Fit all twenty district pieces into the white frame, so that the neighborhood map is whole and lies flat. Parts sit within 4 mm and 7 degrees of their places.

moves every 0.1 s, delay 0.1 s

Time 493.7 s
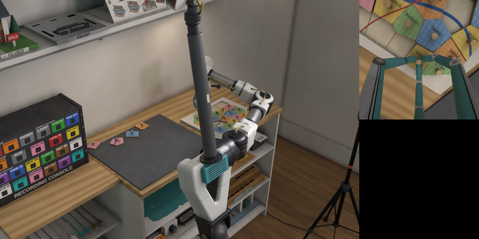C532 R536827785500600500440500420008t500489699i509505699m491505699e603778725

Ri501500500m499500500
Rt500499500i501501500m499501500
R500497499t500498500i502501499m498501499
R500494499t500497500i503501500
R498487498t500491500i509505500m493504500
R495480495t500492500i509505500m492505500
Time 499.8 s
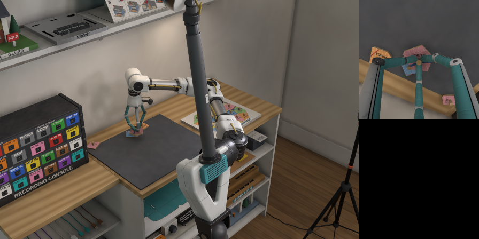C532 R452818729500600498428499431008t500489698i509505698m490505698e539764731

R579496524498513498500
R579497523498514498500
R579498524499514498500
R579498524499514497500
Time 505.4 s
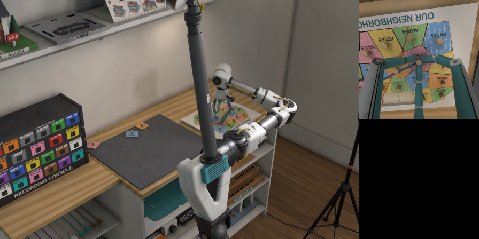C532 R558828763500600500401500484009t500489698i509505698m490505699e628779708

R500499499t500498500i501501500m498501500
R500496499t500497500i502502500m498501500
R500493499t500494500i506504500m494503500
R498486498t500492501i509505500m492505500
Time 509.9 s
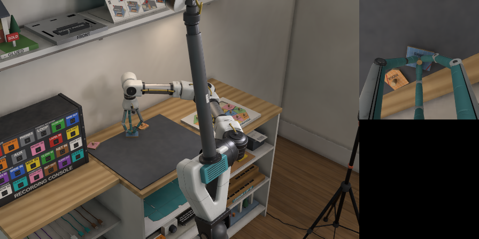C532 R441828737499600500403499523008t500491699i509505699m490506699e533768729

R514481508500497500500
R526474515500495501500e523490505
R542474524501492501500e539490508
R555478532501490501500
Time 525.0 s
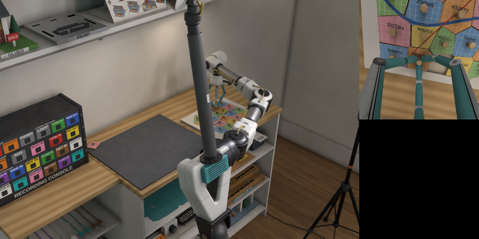C532 R554828804499600500412500452008t500490699i509505699m490506699e602775726

Rt500499500i501501500m499500500
R500499498t500498500i501501500m499501500
R500497498i502501499m498501499
R499493498t500497500i502501500
R498486498t500491500i508505500m493504500
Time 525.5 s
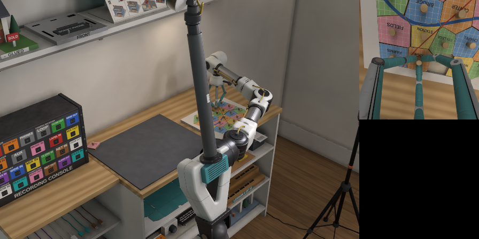C532 R554828804499600500412500452013t500487699i511507699m488507699e602775726

R495480496t500491500i509505500m492504500
R486475490m494504500
R474474483t500497500
R458478473
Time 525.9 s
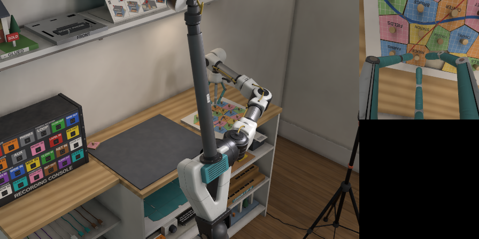C532 R552822802499600500412500452032t500478699i520512699m480511699e601774726

R445484466e486494505
R435488460500500501500e482494507
R430490457e478493508
R429493456e474495509
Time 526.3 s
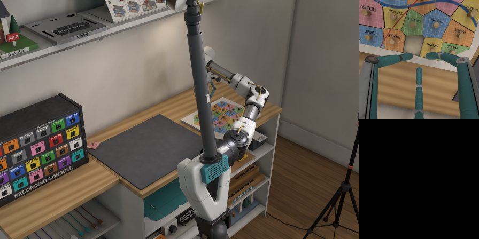C532 R534817792499600501412500452034t500476699i520512699m480512699e597772727

R427495455500500501500e471495509
R427496455e466496510
R427497455500500502500e465495509
R427497455e460495509
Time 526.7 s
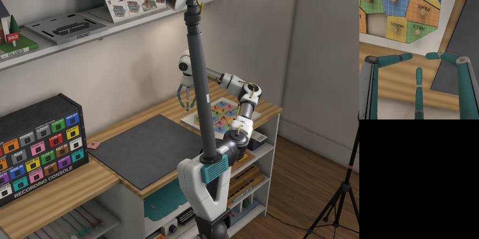C532 R511816779499600501412500452034t500476699i520512699m480512699e588770730

R427498455e456494508
R427498455500500501500e452495507
R427498455e450494505
R427499455500500502500e448494503
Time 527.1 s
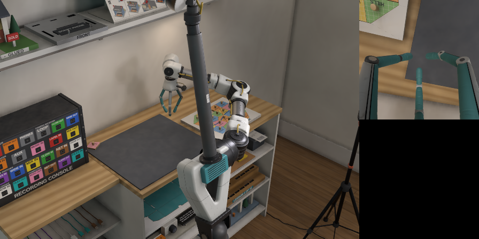C532 R488816765498600501412499452034t500476699i520512699m480512699e575768733

R427499455
R427498455
R427499455501500501500
R427499455501500501500e437496491
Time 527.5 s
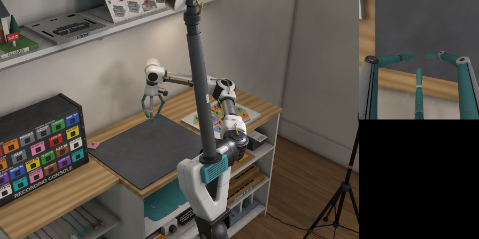C532 R464816751497600501412498452034t500476699i520512699m480512699e557765733

R427499455e436495487
R427499455501500502500e435494483
R427500455e434496479
R427500456e434498474
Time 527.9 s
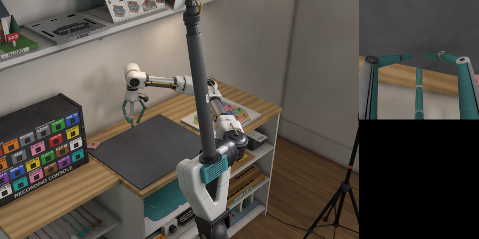C532 R441816737496600502412497452034t500476699i520512699m480512699e536763730

R428501455e433500469
R427501455500500502500e431498463
R428502456
R433502459501500502500
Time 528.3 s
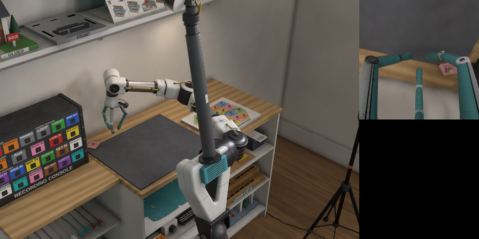C532 R417817724495600502412497452034t500476699i520512699m480512699e514762720

R441504463
R455504471
R469503479
R483502488
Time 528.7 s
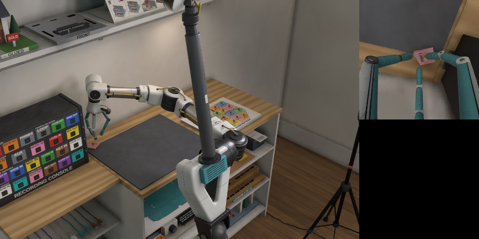C532 R399818713494600503412496452034t500476699i520512699m480512699e495762706

hold
hold
hold
R500499498
hold
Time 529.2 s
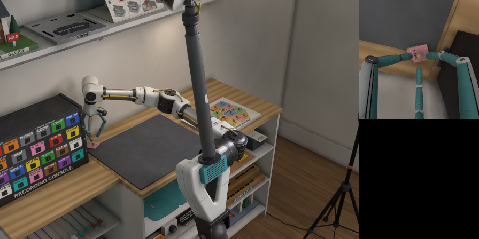C532 R395819711493600503412496452034t500476699i520512699m480512699e491763702

R500501498t500501500i498499500m502499500
R499511499499500498500t500507500i493496500m506496500
R498522500499499497500t500510500i490494500m509494500
R498526500t500510500i490494500m510494500
R499523500t500501500i497498499m503499499e493511496
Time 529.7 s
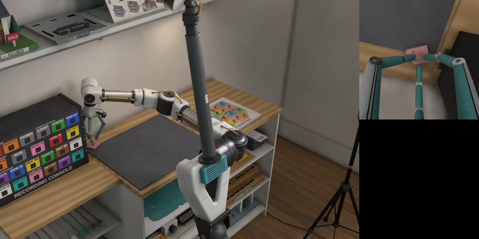C532 R395823711495600502413497451016t500485699i512507699m487507699e490764701

R500514499500500499500t500505498i493496497m508496497e496506496
Rt500503501i501500501m499500501
Rt500498501i502501501m498501501
Rt500501499i497498499m503498499
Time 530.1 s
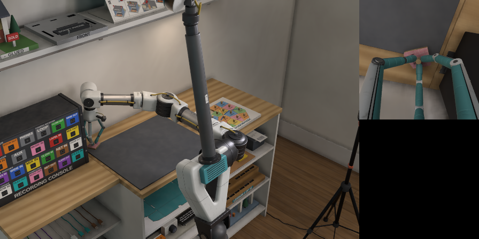C532 R395828711497600502413498451011t500488699i510506699m490506699e489766700

Rt500505497i490495496m509494496
Rt500509497i489494496m511493496
Rt500508498
Rm510495497
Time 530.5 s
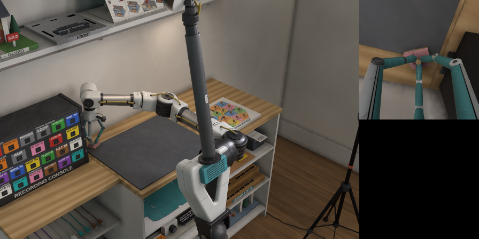C532 R395828711497600502413498451008t500488698i508505698m491505698e489767700

Ri491494497
hold
R501499498
R502499498
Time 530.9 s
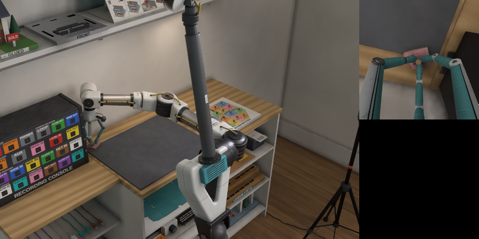C532 R395828711497600502413498451008t500488698i508505699m492505699e489767700

hold
hold
hold
R502494499500501500500
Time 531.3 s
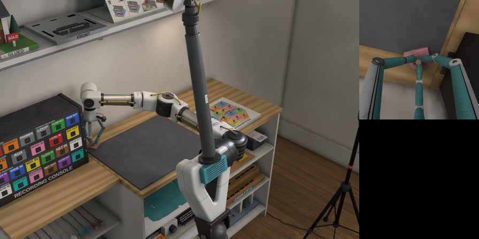C532 R395828711497600502413498451008t500488698i508505699m492505699e489767701

R506488501500502500500
R515480507500506500500
R527475514500511500500
R543475523500517500500
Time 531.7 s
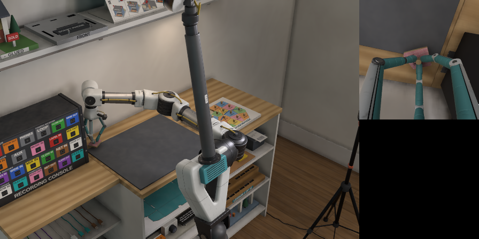C532 R397824713497600502411498455008t500488698i508505699m492505699e491765702

R557479530501522500500e552491543
R567484535501526500500e562493546
R572489538501528500500e566495543
R574492539500529500500e569500539
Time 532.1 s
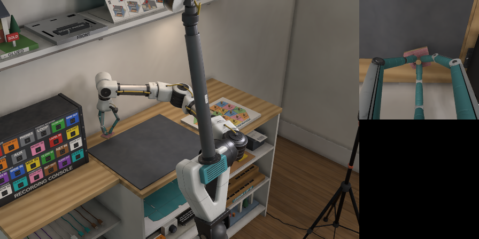C532 R415818723497600504403498477008t500488698i508505699m492505699e506762715

R575495539500530500500e569502534
R575497539500530500500e568504529
R575498540501530500500e568502523
R574498540501529500500
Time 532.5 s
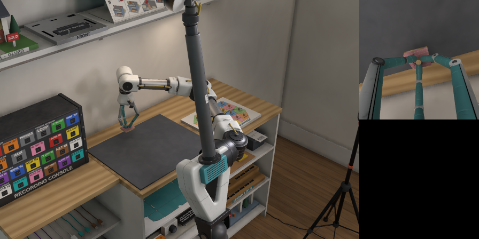C532 R439817736497600505401497510008t500488698i508505699m492505699e529762727

R575497539501529500500
R575498539501530500500
R575499540501530501500
R574499540501530501500e564507503
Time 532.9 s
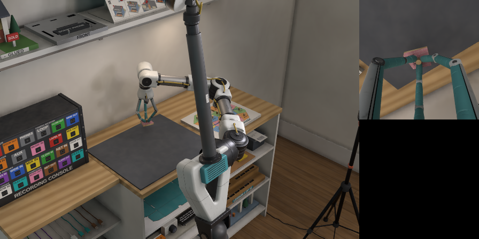C532 R463817749498600507409496541008t500488698i508505699m492505699e551763732

R574499540501530501500e561508500
R574499539501529501500e558508497
R574500539501529501500i490494496m509494496e556508494
R575499539502529501500
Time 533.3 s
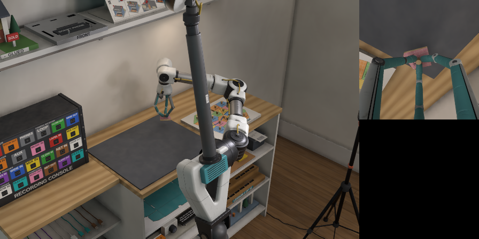C532 R486817763499600508427494569008t500488698i508505699m492505699e571765733

R575499539502530501500
R575501540502530501500
R574502540502530502500
R575502540502530502500
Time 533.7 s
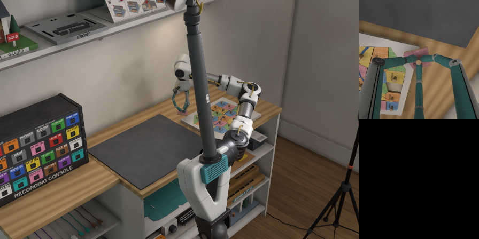C532 R510818776500600510454491588008t500488699i508505699m491505699e588768730

R574501539502529502500
R569502537502527502500
R561503532502524502500e526504489
R547504524502519501500e517503492
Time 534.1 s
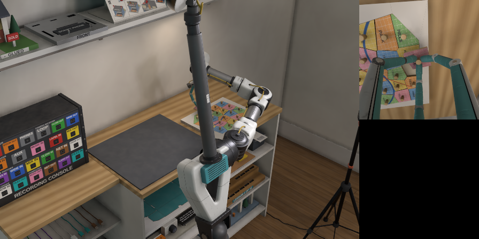C532 R533819789500599511484489598008t500488699i508505699m491505699e601772726

R533503516501513501500
R519502508501508500500
R509500504
hold
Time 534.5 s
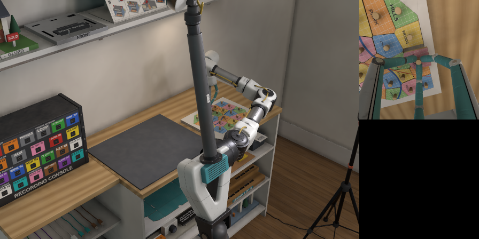C532 R544820795501599512498488599008t500488699i508505699m491505699e606773723

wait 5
R499498498
hold
R499498498t500506499m510494496
hold
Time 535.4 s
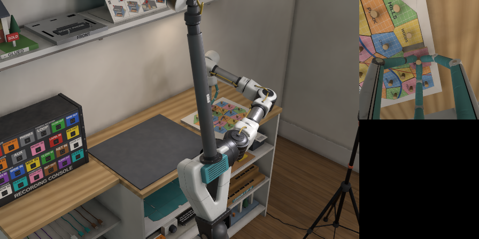C532 R544820796502599512499488599008t500488699i508505699m491505699e606773723

hold
hold
R500504497499499500500
R500510497497499500500
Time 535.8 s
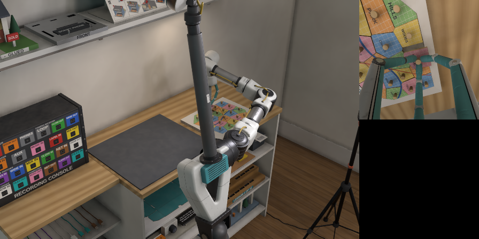C532 R544820796502599512499488599008t500488699i508504699m492505699e606773723

R500514497
R500513498
R500509498
hold
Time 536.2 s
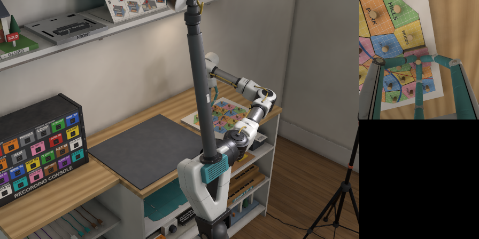C532 R544824795501600510498490600008t500488699i508504699m492505699e606774724

R500500497
R500499495
hold
R501499496
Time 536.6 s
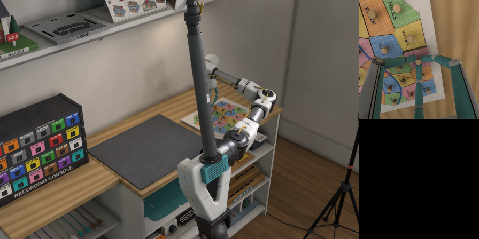C532 R544825795501600510498490600008t500488699i508504699m492505699e606774723

R500501498
R500503498
R500504500497500500500
R500503501495500500500
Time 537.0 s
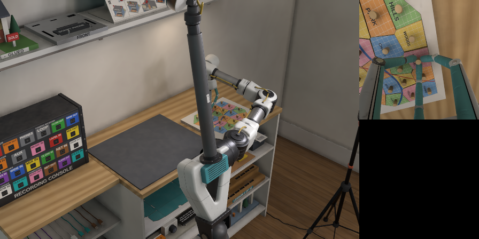C532 R544826794501600510498490600008t500488699i508504699m492505699e607774723

R500502502493500501500
R500501502493500502500
R500499501494500502500
R500499500
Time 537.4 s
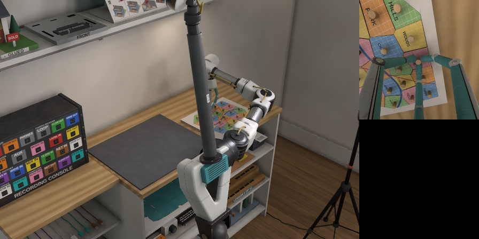C532 R544828795501600503498497600008t500488699i508504699m492505699e604774724

Rt500507497m509494496
R500498498500500500500
R500498498
hold
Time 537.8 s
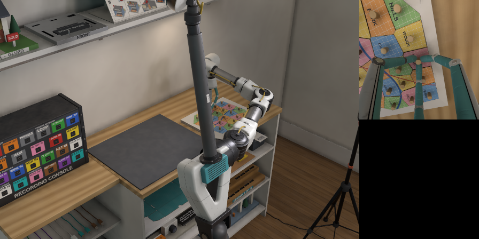C532 R544828795499600500498500600008t500488699i508504699m491505699e603774725

hold
hold
R501499499
hold
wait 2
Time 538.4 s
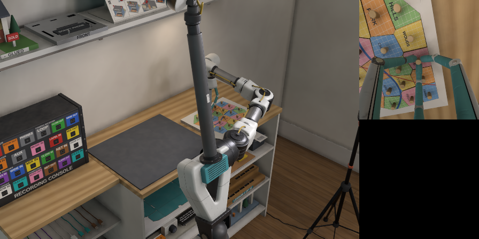C532 R544828795500600500498500600008t500488699i508504699m491505699e603774725

hold
R500499498t500504499i495497498m505497498
Rt500501500i500500501m500500501
Rt500499500i501500500m499500500
Rt500498500i501501500m499501500
R500497499t500498499i502501499m498501499
R501494498t500497500i502501500m498501500
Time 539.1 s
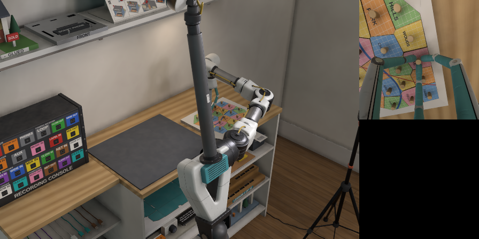C532 R544828795500600500498500600011t500486699i510505699m490506699e603774725

R501486497t500492500i509505500m491505500
R501480495t500486501i513508501m487508501
R503475489t500483500i516510500m484509500
R505475482t500482500i516509500m484509500
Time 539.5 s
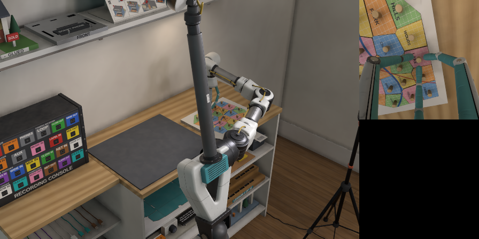C532 R545825795500600500498500600031t500477699i518510699m481511699e603773725

R508478472t500483500i516509500m485509500
R510483466t500483500i515509500m485509500
R509481470t500483500i515509500m485509500
R506475478t500483500i515509500m485509500
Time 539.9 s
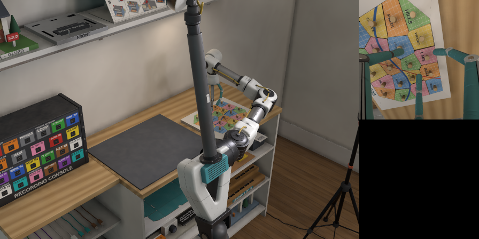C532 R547819788500600500498500600078t500453699i539522700m461522700e608773723

R504470485t500484500i515509500m485509500
R502468489t500486500i513508500m487508500
R503467490t500493500e497490502
R502467490
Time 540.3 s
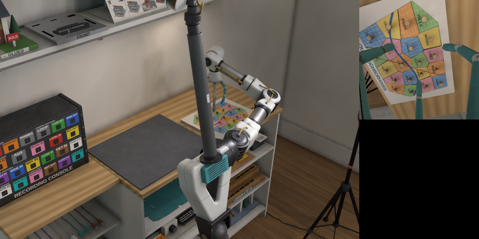C532 R548811782499600501498499600122t500431699i558534700m442534700e610773721

R502467490
R502467490
R503469491e501472494
R504475489e505474492
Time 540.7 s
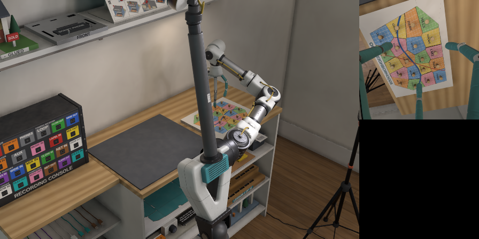C532 R549801780499600500498500600129t500429699i561536700m439536700e609768721

R504482489e506481492
R503490491
hold
hold
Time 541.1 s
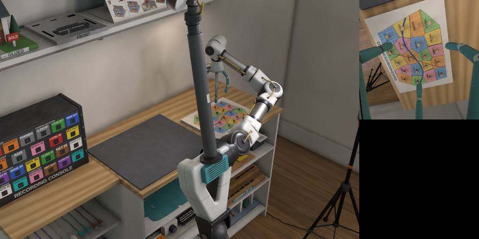C532 R550794777500600500498500600129t500429699i561536700m439536700e611761719

hold
hold
hold
hold
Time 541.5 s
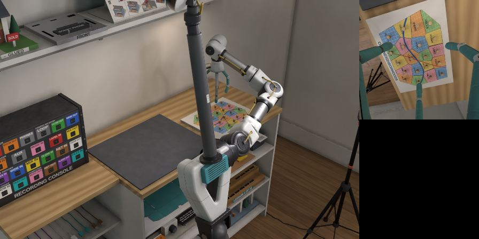C532 R550794776500600500498500600129t500429699i561536700m439536700e611761719

hold
hold
hold
hold
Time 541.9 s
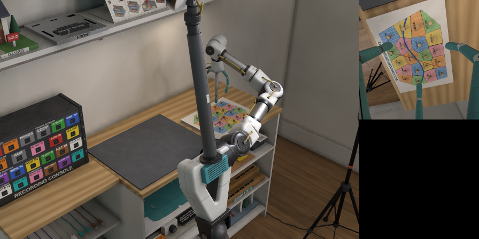C532 R550794776500600500498500600129t500429699i561536700m439536700e611761719

hold
hold
hold
hold
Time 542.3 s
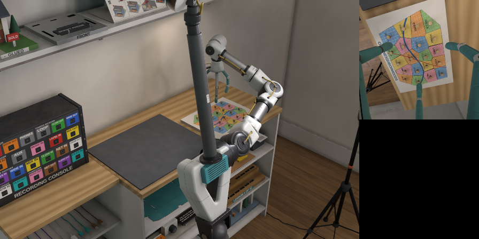C532 R550794776500600500498500600129t500429699i561536700m439536700e611761719

done
